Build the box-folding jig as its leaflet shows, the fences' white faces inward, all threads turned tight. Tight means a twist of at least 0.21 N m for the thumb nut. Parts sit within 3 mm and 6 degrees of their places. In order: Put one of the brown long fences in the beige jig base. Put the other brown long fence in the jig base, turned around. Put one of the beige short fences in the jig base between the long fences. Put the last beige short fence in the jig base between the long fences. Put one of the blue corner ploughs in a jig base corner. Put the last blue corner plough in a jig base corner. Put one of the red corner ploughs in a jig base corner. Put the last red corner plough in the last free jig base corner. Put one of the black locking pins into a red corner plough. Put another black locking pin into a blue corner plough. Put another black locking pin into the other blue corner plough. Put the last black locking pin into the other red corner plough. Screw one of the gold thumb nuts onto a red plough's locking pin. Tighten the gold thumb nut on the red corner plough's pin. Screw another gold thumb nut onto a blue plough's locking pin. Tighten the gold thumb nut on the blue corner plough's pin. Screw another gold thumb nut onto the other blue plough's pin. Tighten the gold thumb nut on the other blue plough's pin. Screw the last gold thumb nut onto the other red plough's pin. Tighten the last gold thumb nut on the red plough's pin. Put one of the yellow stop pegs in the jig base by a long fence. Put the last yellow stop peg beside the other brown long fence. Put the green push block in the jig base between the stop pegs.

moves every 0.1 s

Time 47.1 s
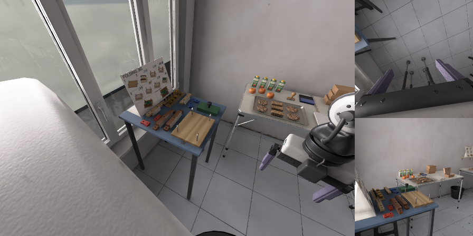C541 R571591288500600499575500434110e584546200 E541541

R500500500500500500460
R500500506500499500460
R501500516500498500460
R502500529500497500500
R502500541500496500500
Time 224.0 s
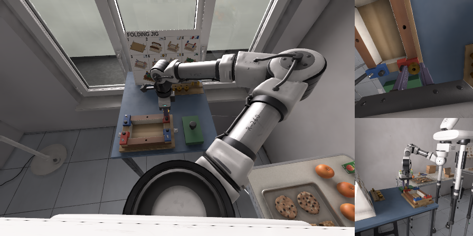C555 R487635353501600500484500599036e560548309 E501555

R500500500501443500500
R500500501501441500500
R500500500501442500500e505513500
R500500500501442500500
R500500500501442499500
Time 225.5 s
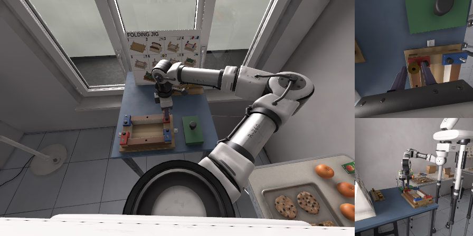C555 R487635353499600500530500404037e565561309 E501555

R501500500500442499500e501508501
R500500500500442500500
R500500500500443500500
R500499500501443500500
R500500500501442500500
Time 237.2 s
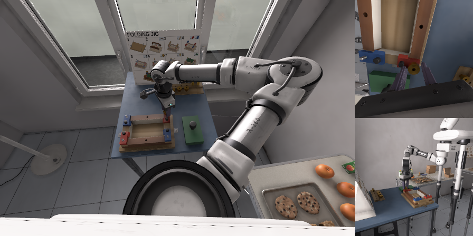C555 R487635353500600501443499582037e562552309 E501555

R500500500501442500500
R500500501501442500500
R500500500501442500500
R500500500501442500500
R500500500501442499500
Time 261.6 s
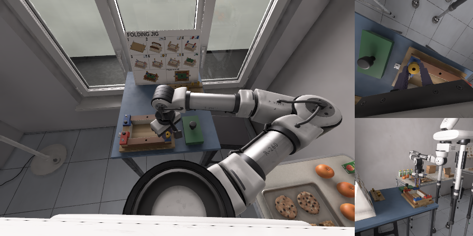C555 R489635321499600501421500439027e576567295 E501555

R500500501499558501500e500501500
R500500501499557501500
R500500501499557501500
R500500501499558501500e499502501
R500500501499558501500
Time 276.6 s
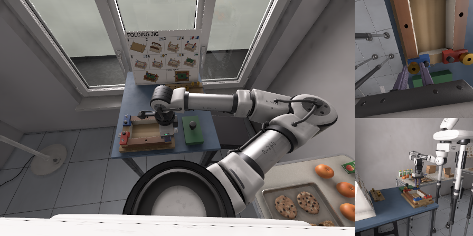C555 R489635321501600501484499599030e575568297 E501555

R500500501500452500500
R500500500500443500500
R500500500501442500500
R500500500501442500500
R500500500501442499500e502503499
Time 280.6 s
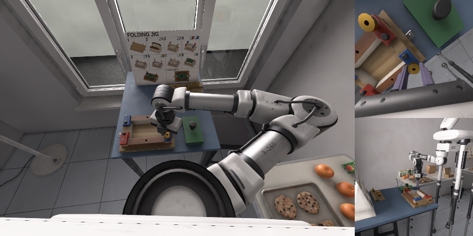C555 R489636321500600499587500451029e576568296 E501555

R500500501500554500500e501504499
R500500501500553500500
R500500501500553501500
R500500501499554501500
R500500501499552500500
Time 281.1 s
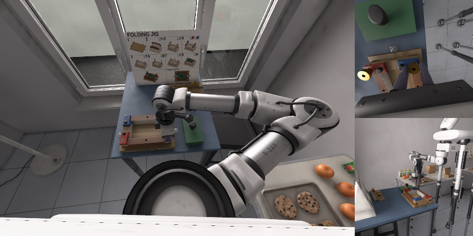C555 R489636321499600500505500400029e576569295 E501555

R500500501500539500500
R500500501500526500500
R500500501500520500500
R500500501500518500500
R499500501500518500500
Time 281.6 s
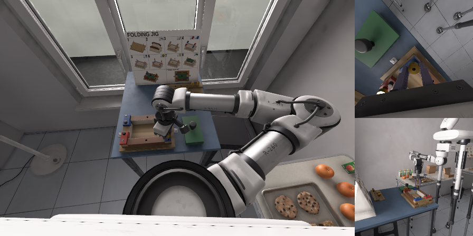C555 R489636321499600500454500411029e576568296 E501555

R500500501500518500500e499504501
R500500501500518501500
R500500501500518501500
R500500501500518500500
R500500501500518500500
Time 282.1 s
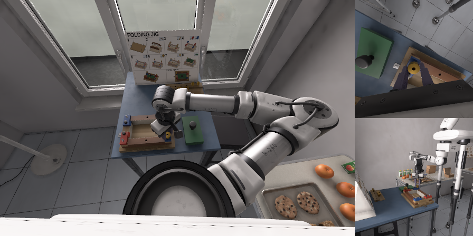C555 R489636321499600501427499431029e576569296 E501555

R501500500500518500500
R501500500500520500500
R500500500500532500500
R500501500499546500500
R500501500499553500500
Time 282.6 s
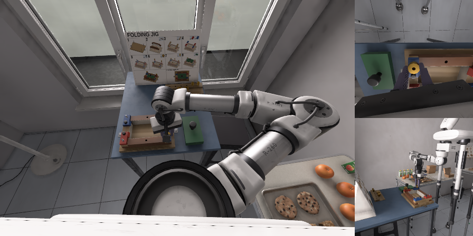C555 R489636321499600501402500479027e576568296 E501555

R500501500499552500500e499502502
R500501500499539500500
R500500500500490500500
hold
hold
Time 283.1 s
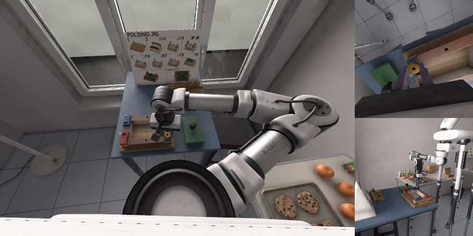C555 R489636321500600501400500509028e576568296 E501555

hold
hold
R500500500500500500514
hold
hold
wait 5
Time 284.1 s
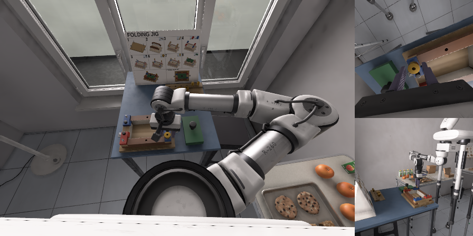C555 R489636321500600501400500509042e576568296 E501555

R500489503500497500506
R501480510500492500500
R504482527500481500500
R507489544500469500500
R508494554500461500500
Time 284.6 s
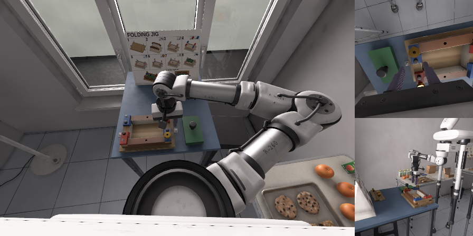C555 R491629332500600501402500481048e575565297 E501555

R509498558501457500500
R509500560501456500500
R509500560500456500500
R509500560501456500500
R510500560501456500500
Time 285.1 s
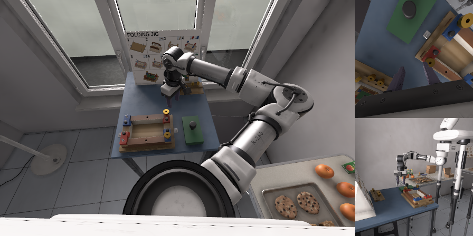C555 R496628364499600499447499415048e567568308 E501555

R510500560501456499500
R509501560501457499500
R509501561502457499500
R509502560502457499500
R508508555501460499500
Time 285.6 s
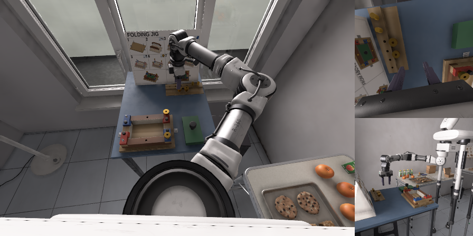C555 R502628396500600498526498403048e552570322 E501555

R507515546501466499500
R505520529502479499500
R502522513502491500500
R501517505501497500500
R500510502
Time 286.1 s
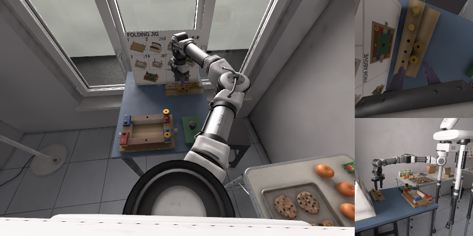C555 R504637410500600499557499418048e541575328 E501555

R500505500
hold
hold
hold
R500511500
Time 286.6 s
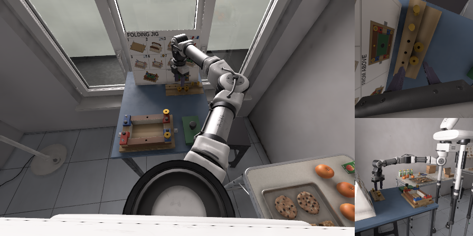C555 R504639410501600499557499418048e541576328 E501555

R501522500
R501526500500500499500
R500522500
R499516500
R500510500
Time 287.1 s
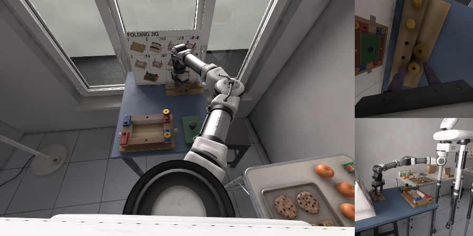C555 R505650410502600499557498418048e540581328 E501555

R500505500
hold
hold
R500500500500500500467
hold
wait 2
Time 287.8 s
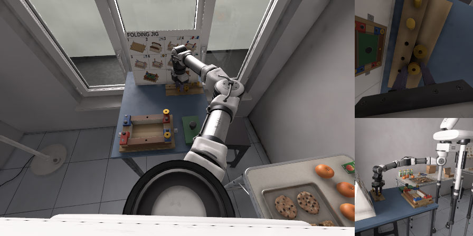C555 R505651410502600499557498418029e540582328 E501555

hold
hold
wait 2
R500488500
R500474500
R500460499
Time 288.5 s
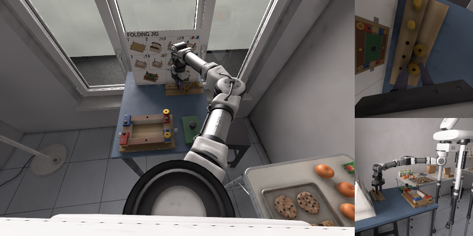C555 R505646410502600499557498418029e541579328 E501555

R498452497500498500500
R487455487500487500500
R474465476500476500500
R464481467500467500500e508493495
R459494461499461500500e506502497
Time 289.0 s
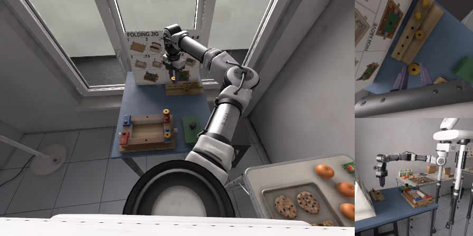C555 R494626401502600500580499440029e545569326 E501555

R456500459499458500500e502503499
R455500459500458500500
R455501458500458500500
R456500459499458500500
R456500459499458500500
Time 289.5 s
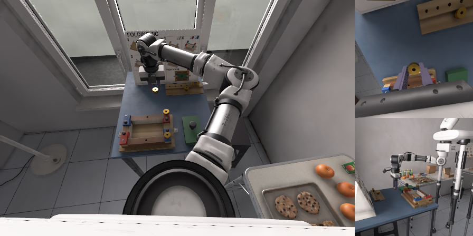C555 R470626379501600501599498515029e543569327 E501555

R455500459499458500500
R455500459500458500500
R457500459500459500500
R459501461499462500500
R463502465499465500500
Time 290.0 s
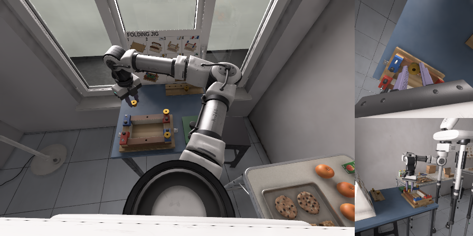C555 R446626357501600501560499580029e532570332 E501555

R472506474500474500500
R482510484500484500500
R492509493500492500500
R498507498
R500504500500500501500
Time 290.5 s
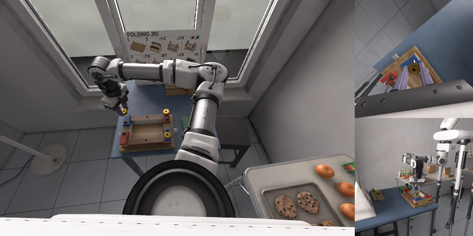C555 R437630349501600501534499594029e526571335 E501555

hold
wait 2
R500500500
R500501500
R500502500
R500503500
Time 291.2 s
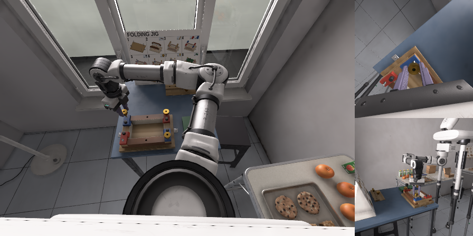C555 R437631349501600501534499594029e526572335 E501555

R500503500
R500503500
R500502500
R500502500
hold
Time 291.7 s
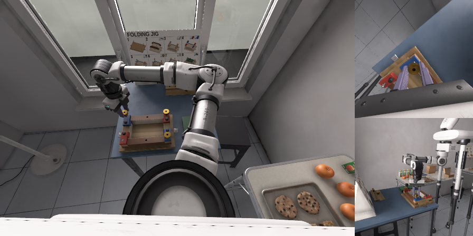C555 R437632349501600501534499594029e526573335 E501555

R500501500
R500502500
R500503500
R500503500
R500503500
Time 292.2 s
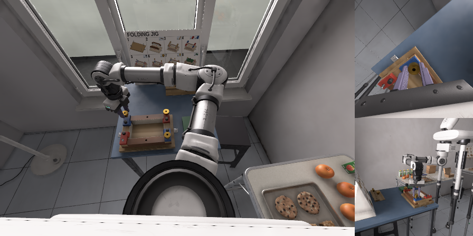C555 R437634349501600501534499594029e526574335 E501555

R500502500
R500502500
R500502500
R500502500
R500503500
